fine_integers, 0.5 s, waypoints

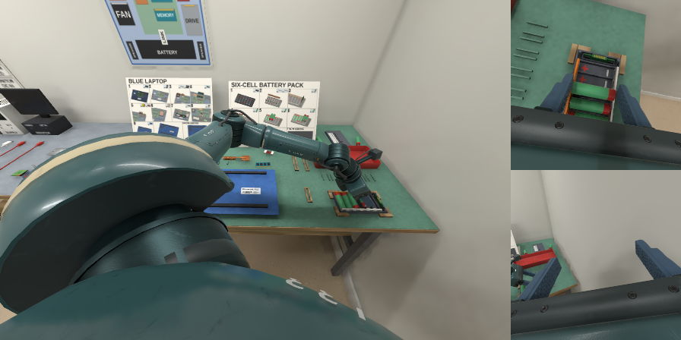R 431 -263 435, 93 35 -11, 37 -89 28, 110. L 583 140 54, 54 -40 -74, -62 -79 -3, 64. Base. Head 53 42. Camera 79 67 489, 44 59 -67, 80 -60 0
43089,-26337,43483,-21817,-7314,-20592,11000,58263,13996,5400,25919,-9078,10199,6407,0,0,0,9259,7375

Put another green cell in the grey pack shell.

43091,-26340,43477,-21819,-7314,-20591,11000,58292,13962,4070,25997,-9027,10246,5308,3,-2,-3,9240,7376
